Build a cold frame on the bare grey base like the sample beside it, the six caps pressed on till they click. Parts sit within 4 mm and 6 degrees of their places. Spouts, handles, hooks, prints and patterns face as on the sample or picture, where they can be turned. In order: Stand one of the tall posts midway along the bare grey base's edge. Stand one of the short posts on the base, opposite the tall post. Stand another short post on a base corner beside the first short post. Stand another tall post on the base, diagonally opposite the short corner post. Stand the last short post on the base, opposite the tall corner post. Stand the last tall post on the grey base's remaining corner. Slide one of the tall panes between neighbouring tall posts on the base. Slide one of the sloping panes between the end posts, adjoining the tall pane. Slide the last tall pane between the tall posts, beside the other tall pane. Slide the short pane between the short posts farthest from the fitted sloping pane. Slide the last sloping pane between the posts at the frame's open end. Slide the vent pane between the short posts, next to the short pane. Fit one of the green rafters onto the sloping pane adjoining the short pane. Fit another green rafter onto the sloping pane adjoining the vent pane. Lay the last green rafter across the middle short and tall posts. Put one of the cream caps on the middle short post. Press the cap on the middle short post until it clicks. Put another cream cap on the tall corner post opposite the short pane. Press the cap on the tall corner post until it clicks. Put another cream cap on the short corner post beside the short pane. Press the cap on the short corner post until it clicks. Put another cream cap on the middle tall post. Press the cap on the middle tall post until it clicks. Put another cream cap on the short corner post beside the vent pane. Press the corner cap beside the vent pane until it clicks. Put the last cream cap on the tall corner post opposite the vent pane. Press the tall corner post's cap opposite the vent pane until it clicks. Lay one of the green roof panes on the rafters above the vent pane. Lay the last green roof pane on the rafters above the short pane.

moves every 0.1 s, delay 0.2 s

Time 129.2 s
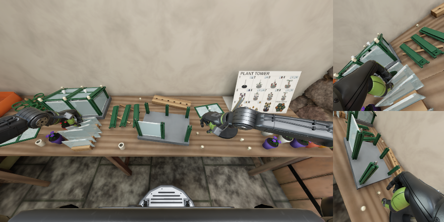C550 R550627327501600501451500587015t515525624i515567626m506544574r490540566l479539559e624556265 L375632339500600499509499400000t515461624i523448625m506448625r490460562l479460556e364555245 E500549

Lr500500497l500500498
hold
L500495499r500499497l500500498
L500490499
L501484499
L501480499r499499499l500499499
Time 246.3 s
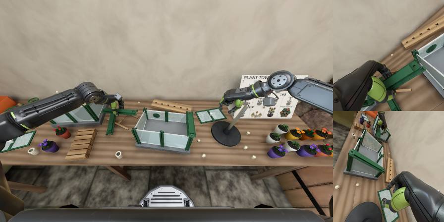C550 R572604339500600500416500554015t515525624i515567626m506544574r490540566l479539559e626549260 L431620353500599490495490401038t515481624i524429626m507428626r490457556l478458551e377564278 E500549

L509490495498482503500
L510490496498483503500
L511491496498483503500
L512491495498483504500
L513491495498482504500
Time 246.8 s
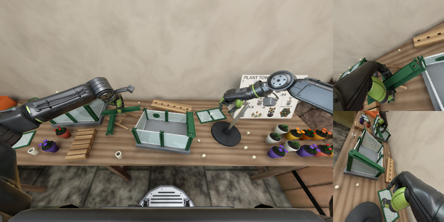C550 R572604339500600500416500554015t515525624i515567626m506544574r490540566l479539559e626549260 L437615351498599486529487405038t515481624i524429626m507428626r490457556l478458551e384564286 E500549

L514491495498482504500
L514492496498483504500e523496521
L514492496498483504500e525495521
L514492495498483504500e524493519
L514493495498483504500e524489518
